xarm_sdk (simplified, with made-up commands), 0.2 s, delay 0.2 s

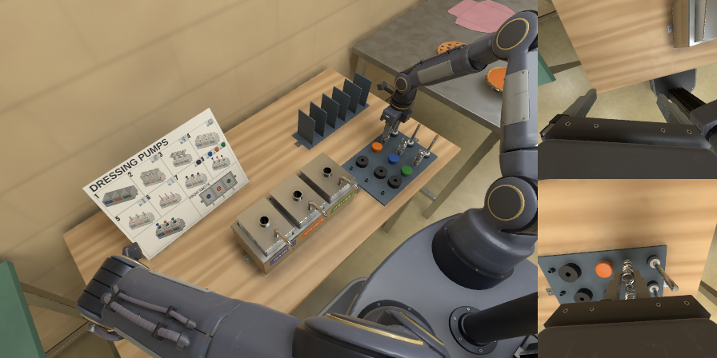R 476 -445 71, 0 0 -100, 0 -100 0, 22. L 359 446 304, 0 0 -100, -35 -94 0, 110. Base. Camera 157 346 906, 45 -32 -83, -64 -76 -5
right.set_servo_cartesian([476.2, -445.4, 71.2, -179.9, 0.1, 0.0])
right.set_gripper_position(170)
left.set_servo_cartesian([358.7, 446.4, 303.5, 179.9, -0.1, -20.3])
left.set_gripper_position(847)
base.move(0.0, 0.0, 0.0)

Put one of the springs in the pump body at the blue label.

right.set_servo_cartesian([476.6, -444.8, 91.3, -179.9, 0.0, 0.0])
right.set_gripper_position(2)
left.set_servo_cartesian([358.8, 446.2, 303.5, 179.9, -0.1, -20.3])
base.move(0.0, 0.1, 0.0)
